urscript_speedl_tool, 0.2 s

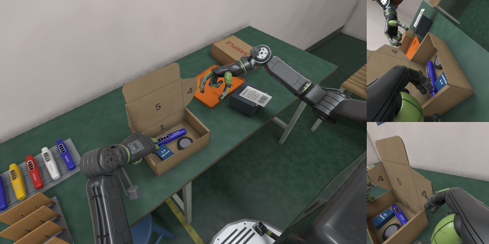R 91 549 595, -43 65 -63, -87 -12 47, 60, tips 15 9 124, 24 84 125, 6 84 125, -10 40 66, -21 39 60. L -147 599 358, -15 93 34, -76 11 -64, 44, tips 15 -17 124, 24 -76 125, 6 -76 125, -10 -41 66, -21 -39 60. Base. Camera 1445, -2 77 64, 100 3 0

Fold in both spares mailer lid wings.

speedl(in_tool([-0.037, 0.080, -0.035, -0.63, 0.60, 0.62]), a=5) # right
rq_move(96) # right
set_thumb([0.000, 0.000, 0.000]) # right
set_index([0.000, 0.000, 0.000]) # right
set_middle([0.000, 0.000, 0.000]) # right
set_ring([0.000, 0.000, 0.000]) # right
set_little([0.000, 0.000, 0.000]) # right
speedl(in_tool([0.014, -0.019, 0.124, -0.26, -0.17, 0.60]), a=5) # left
rq_move(138) # left
set_thumb([0.000, 0.000, 0.000]) # left
set_index([0.000, 0.000, 0.000]) # left
set_middle([0.000, 0.000, 0.000]) # left
set_ring([0.000, 0.000, 0.000]) # left
set_little([0.000, 0.000, 0.000]) # left
set_base([0.000, 0.000, 0.00])
